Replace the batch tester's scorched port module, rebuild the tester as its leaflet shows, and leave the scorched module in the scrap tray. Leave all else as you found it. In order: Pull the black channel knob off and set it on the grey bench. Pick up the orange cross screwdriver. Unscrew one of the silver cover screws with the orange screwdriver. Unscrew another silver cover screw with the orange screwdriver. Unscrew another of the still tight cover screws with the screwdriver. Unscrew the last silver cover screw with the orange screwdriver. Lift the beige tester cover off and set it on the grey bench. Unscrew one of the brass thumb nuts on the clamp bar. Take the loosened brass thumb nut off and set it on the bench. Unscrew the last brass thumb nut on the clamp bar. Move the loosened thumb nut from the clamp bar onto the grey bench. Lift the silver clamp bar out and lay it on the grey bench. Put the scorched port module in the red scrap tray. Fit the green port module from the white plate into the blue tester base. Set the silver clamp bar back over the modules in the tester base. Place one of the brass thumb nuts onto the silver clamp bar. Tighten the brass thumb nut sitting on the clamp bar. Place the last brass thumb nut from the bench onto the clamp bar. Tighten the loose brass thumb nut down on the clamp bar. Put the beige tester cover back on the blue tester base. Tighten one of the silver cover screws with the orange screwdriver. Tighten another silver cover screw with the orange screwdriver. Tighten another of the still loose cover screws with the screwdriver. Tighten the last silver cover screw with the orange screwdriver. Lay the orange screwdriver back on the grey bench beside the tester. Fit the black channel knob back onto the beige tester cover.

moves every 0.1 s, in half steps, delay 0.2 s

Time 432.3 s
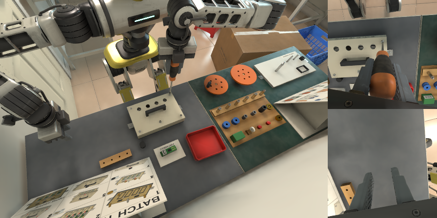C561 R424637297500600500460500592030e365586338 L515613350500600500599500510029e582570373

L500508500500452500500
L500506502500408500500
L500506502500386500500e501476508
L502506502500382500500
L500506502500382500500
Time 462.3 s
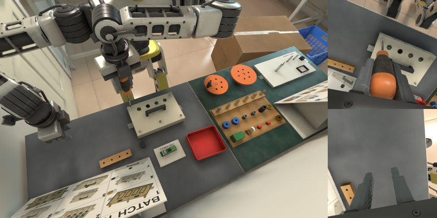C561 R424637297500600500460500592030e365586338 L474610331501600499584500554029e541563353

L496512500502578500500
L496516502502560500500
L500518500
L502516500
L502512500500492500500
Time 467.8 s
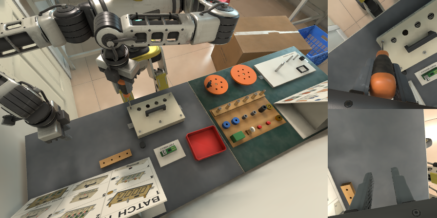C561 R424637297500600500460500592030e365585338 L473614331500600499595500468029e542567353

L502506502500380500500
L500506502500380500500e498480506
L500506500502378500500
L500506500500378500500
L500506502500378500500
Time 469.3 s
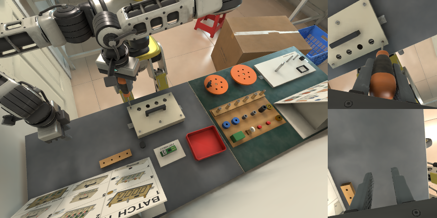C561 R424637297500600500460500592030e365586338 L473614332500600501401500514029e539549359

L498506498498378498500
L498506498498378498500e476466522
L500506498498388500500
L500506498498428500500
hold
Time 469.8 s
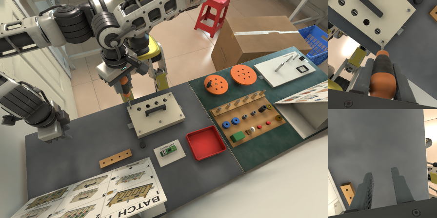C561 R424637297500600500460500592030e365586338 L472614332499600501444500417029e534540364

hold
hold
L500498500
L500492500500506498500
L500492500500548500500e506506494
L500496502500594500500e517520485
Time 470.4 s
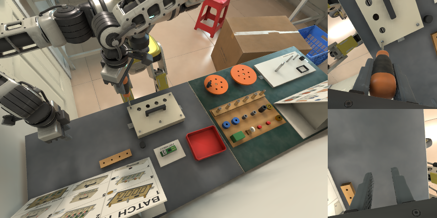C561 R424637297500600500460500592030e365586338 L472614332499600500473500404029e532538366

L502500502500614500500
L502500500500618500500e519532479
L502500500500618500500
L500500502500618500500
L500500500500620500500e511532483
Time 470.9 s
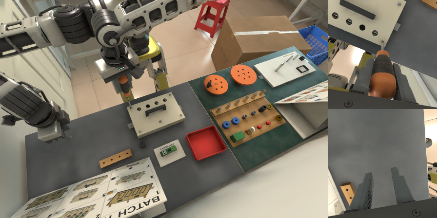C561 R424637297500600500460500592030e365586338 L473613332500600500412500453029e536544362

L502500500500620500500
L502500500500618500500e507528486
L502500500500618500500
L500500498500618500500
L500500498500618500500e503524490
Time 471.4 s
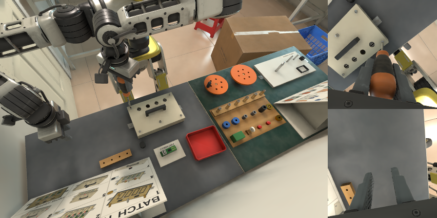C561 R424637297500600500460500592030e365586338 L473613332500600500419500559029e540552357

L500500498500620498500
L500500500500620498500
L500500498500618500500e503524492
L500500498500618500500
L500500500500618500500e502520494
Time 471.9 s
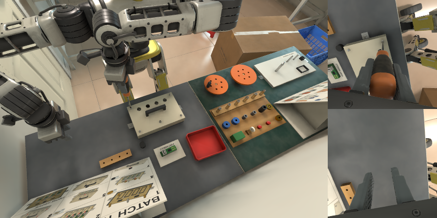C561 R424637297500600500460500592030e365586338 L473613331501600500518500598029e541560354

L498500500500620500500
L498500498500620500500e500516496
L498500500500618500500
L498500500500618500500
L498500500500612500500e498516496
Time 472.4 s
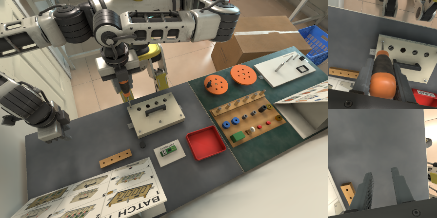C561 R424637297500600500460500592030e365586338 L473613331500600499596500527029e541566353

L500506500500570500500
L500512500500516500500
L502510500500454500500
L502508500500406500500e500490502
L502508500500384500500e502482504
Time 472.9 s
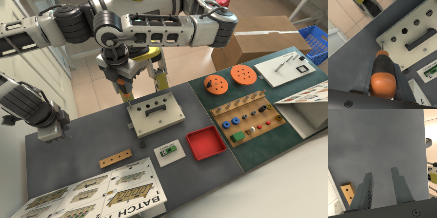C561 R424637297500600500460500592030e365586338 L473614331500600499590500456029e541569352

L502506500500380500500e500482504
L502506500500378500500
L502506500500378500500e502480506
L500506500500380500500
L500506502500380500500
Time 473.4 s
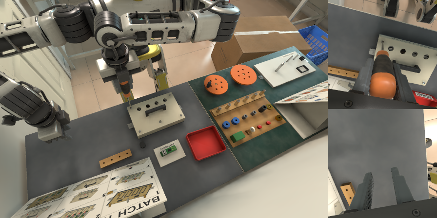C561 R424637297500600500460500592030e365586338 L473614331500600499586500552029e542565353

L500506502500378500500e498480506
L500506502500378500500
L498506500500378500500e495476508
L498506500500380500500
L498506500500380500500e495474510
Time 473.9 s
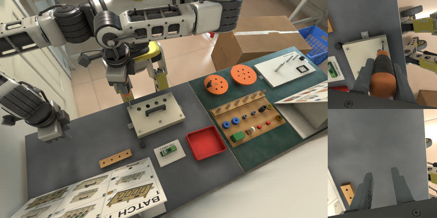C561 R424637297500600500460500592030e365585338 L473614332501600500491500600029e541559355

L498506500498378500500
L498506500498378500500e493470514
L498506500498380500500
L498506498498380500500e489468515
L498506498500378500500
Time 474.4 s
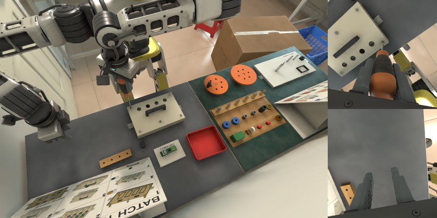C561 R424637297500600500460500592030e365585338 L473614332500600501406500535029e539552357

L498506498500378500500e485466517
L498506498498380500500
L500506498498380498500
L500504498498388498500e478468523
L500498498500428500500
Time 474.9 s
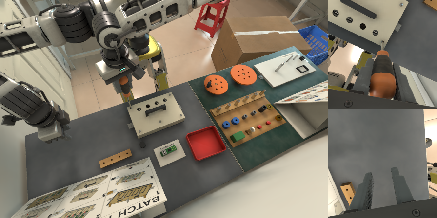C561 R424637297500600500460500592030e365585338 L472614332499600501427500431029e536543362

L500492500498480500500
L500492500498544500500
L502496502500594500500e515522483
L502500500502614500500
L500500500500618500500
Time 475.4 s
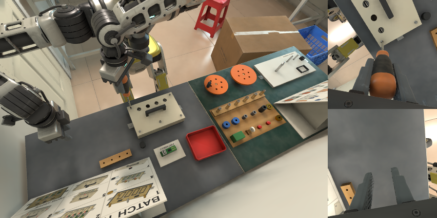C561 R424637297500600500460500592030e365586338 L472613332499600500458500409029e535540364

L500500500500618500500e513532483
L502500502500618500500
L502500502500618500500
L502500500500618500500e507526488
L502500498500618500500
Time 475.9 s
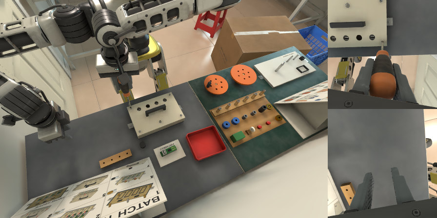C561 R424637297500600500460500592030e365585338 L473613332500600501400500496029e539549359

L500498500500620500500
L500500500500620500500e503526488
L500500498500618500500
L500500498500618500500
L500500498500620500500e502522494
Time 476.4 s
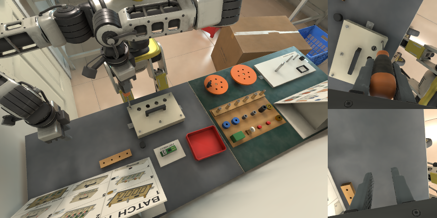C561 R424637297500600500460500592030e365585338 L473613332500600501453500588029e541557356

L500500500500620500500
L500500500500618500500
L500500498500618500500e500518494
L498500498500618500500
L498500500500620500500
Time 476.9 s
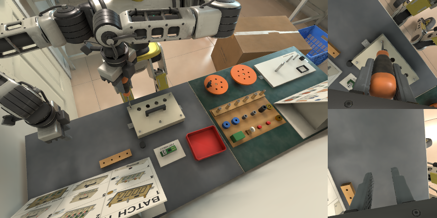C561 R424637297500600500460500592030e365586338 L473613331500600500558500581029e541564353

L498500500500620500500e500518496
L500500500500618500500
L498500500500610502500e502502500
L498508500500570502500e506486504
L500512500500526500500e504486504
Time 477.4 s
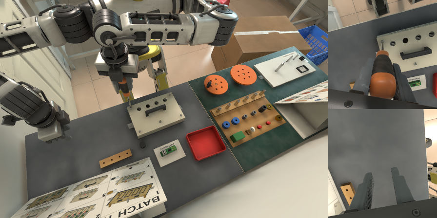C561 R424637297500600500460500592030e365585338 L473613331500600500599500483029e541569352

L500508500
hold
hold
L502508500500448500500
L502508500500400500500
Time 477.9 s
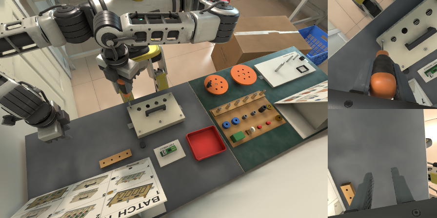C561 R424637297500600500460500592030e365586338 L473614331500600499588500453029e541566353

L502506500500382500500e500478506
L502506500500380500500
L502506502500378500500
L500506502500378500500e498480506
L500506502500378500500
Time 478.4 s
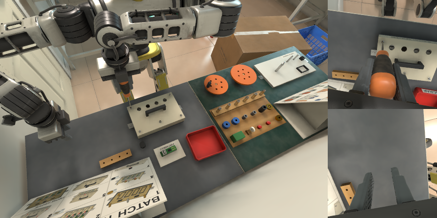C561 R424637297500600500460500592030e365586338 L473614331500600499591500542029e542563354

L500506500500380500500e495476508
L500506500500380500500
L498506500500378500500e493474510
L498506502500378500500
L498506502500378500500e493472512
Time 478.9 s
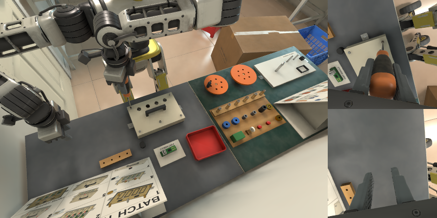C561 R424637297500600500460500592030e365586338 L473614332501600500502500600029e541556356

L498506500500380500500
L498506500500380500500e489470515
L498506500498380500500
L498506500498378500500e485468517
L498506500498378500500
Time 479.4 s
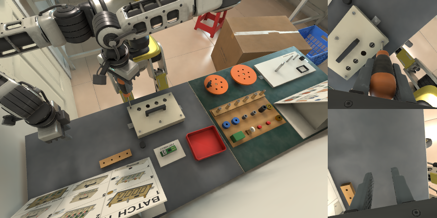C561 R424637297500600500460500592030e365586338 L473614332500600501411500546029e538549359

L498506498498380500500e479466521
L498506498498380500500
L498506498498378498500
L498506498498378498500e483480513
L500504498500388500500e494494504
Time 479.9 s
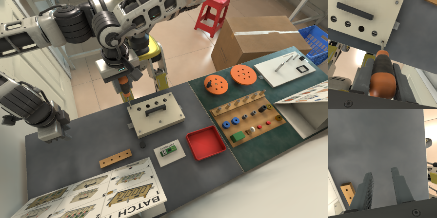C561 R424637297500600500460500592030e365586338 L473614332499600501420500440029e534540364

L502498498500428500500
L500492498500480500500
L500492500498544498500
L500496502498594500500
L502500502500614500500
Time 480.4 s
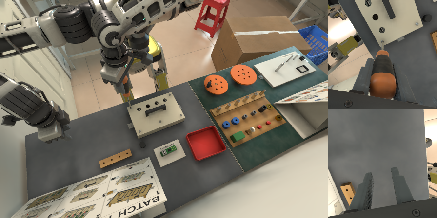C561 R424637297500600500460500592030e365586338 L472613331499600500466500406029e532537366

L502500500502618500500e520536477
L500500500500618500500
L500500502500618500500
L502500502500620500500e511530485
L502500500500620500500
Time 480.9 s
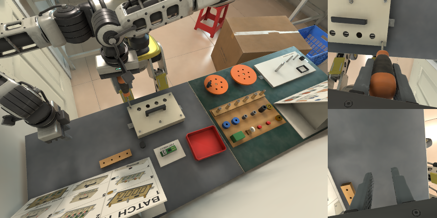C561 R424637297500600500460500592030e365586338 L473613332499600500401500484029e538546361

L502500500500618500500
L502500498500618498500e505526488
L500500498500618500500
L500500500500618500500e503518492
L502500500500620500500e502510496
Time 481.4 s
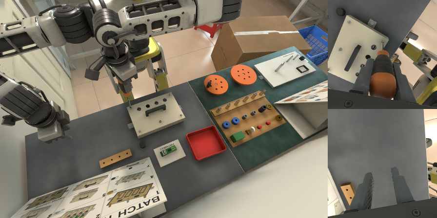C561 R424637297500600500460500592030e365586338 L473613332501600500443500582029e541555357

L500500498500620500500
L498500498500618500500
L500500498500618500500e500520494
L500500500500620500500
L498500500500620500500
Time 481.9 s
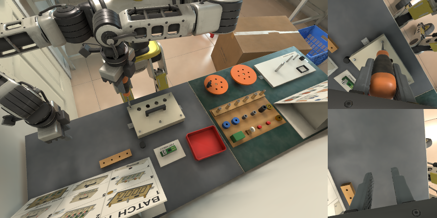C561 R424637297500600500460500592030e365585338 L473613331500600500549500587029e541560354

L498500498500618500500e500518494
L498500498500618500500
L498498500500618500500
L498502500500610500500e498518496
L500508500500570500500
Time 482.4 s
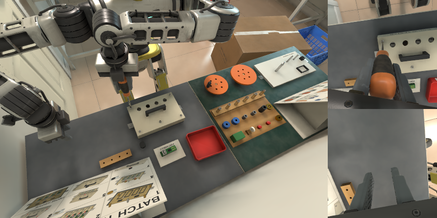C561 R424637297500600500460500592030e365585338 L473613331500600500600500494029e541566353

L500512500500518500500
L502508500500454500500
L502508500500406500500e504486504
L502506500500384500500e504478506
L502506500500380500500
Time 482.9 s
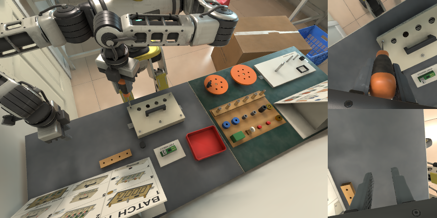C561 R424637297500600500460500592030e365586338 L473614331500600499597500477029e541568352

L502506502500378500500
L500506502500378500500e500480506
L500506502500380500500
L500506502500380500500
L500506500500378500500e497476508
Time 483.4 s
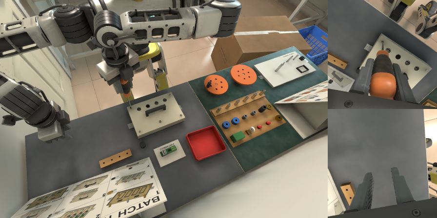C561 R424637297500600500460500592030e365586338 L473614331501600499564500577029e542563354

L500506500500378500500
L498506500500378500500
L498506502500380500500
L498506500500380500500
L498506500498378500500
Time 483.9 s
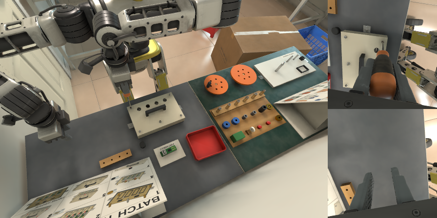C561 R424637297500600500460500592030e365586338 L473614332501600501459500591029e541557356

L498506500498378500500
L498506500498380500500e493470514
L498506498498380500500
L498506498498378500500
L498506498498378500500e487466517
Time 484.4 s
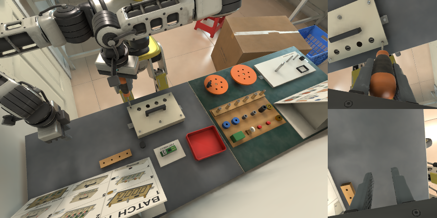C561 R424637297500600500460500592030e365586338 L473614332500600501400500503029e539551358

L500506498498378500500
L500506498498380500500e481464521
L500504498498388500500
L500498498500428498500
L500492498500472498500
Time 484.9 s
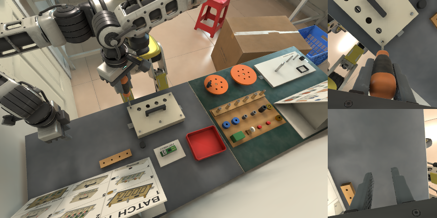C561 R424637297500600500460500592030e365585338 L472614332499600501453500412029e536542363

hold
hold
hold
L500500500500550500500e508510495
L500498502500600500500
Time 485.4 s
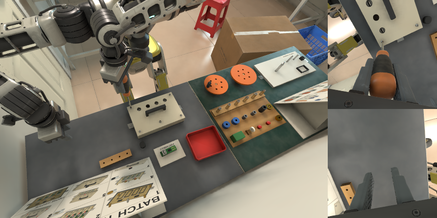C561 R424637297500600500460500592030e365586338 L472613331500600500473500404029e534540364

L502498502500616500500
L502500500500618500500e517532481
L502502500500618500500
L500500502500618500500e511530485
L500500502500620500500
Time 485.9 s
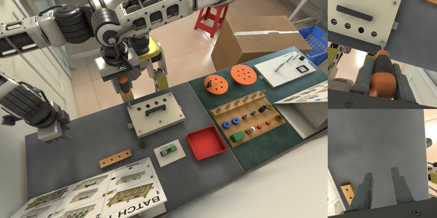C561 R424637297500600500460500592030e365586338 L473613332500600500407500463029e538546361

L502500500500620500500e507528486
L502500498500618500500
L502500498500618500500
L502500500500618498500e503524490
L500500500500618498500
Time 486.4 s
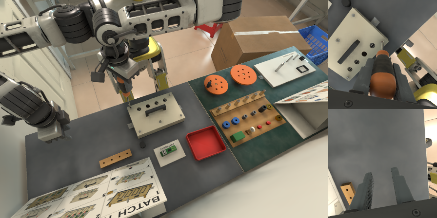C561 R424637297500600500460500592030e365586338 L473613332500600500426500567029e541554357

L498500500500620500500
L500500498500620500500e502520494
L502500498500618500500
L500500498500618500500
L498500498500620500500e498518494
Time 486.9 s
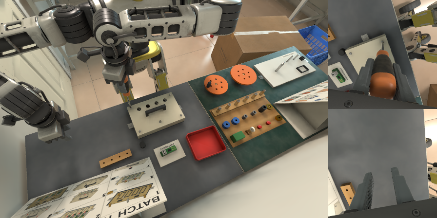C561 R424637297500600500460500592030e365586338 L473613331501600500528500596029e541561354

L498500500500620500500
L498498500500618500500
L500500500500618500500
L500500500500620500500e500508498
L498502500500612500500e500486504
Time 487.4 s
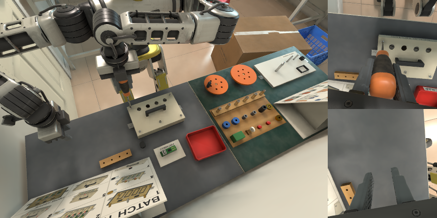C561 R424637297500600500460500592030e365585338 L473613331500600500599500517029e541567352

L498506500500568500500
L500510498500516500500
L502510500500456500500
L502508500500410500500e502484504
L502506500500390500500e502478506
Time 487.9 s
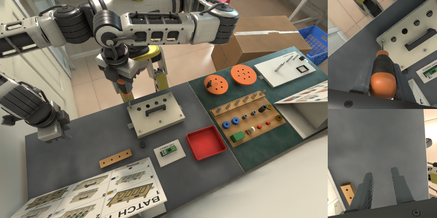C561 R424637297500600500460500592030e365586338 L473614331500600499592500460029e541567352

L502506500500384500500
L500506502500384500500
L500506502500384500500e498478506
L500506502500384500500
L500506502500384500500
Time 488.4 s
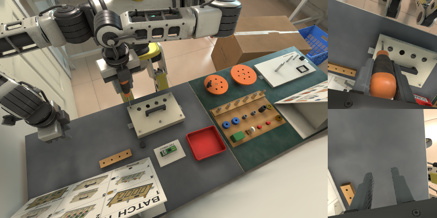C561 R424637297500600500460500592030e365586338 L473614331500600499582500557029e542563354

L500506500500384500500
L500506500500384500500
L498506500500382500500
L498506502500382500500e495476510
L498506502500384500500
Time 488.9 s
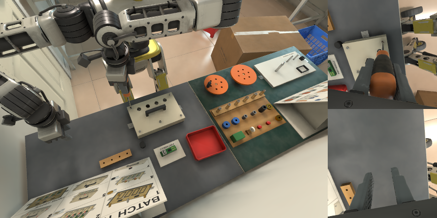C561 R424637297500600500460500592030e365585338 L473614332501600500488500599029e541557355

L498506500500384500500
L498506500500384500500e491472511
L498506500498384500500
L498506500498384500500
L498506500498384500500e485468517
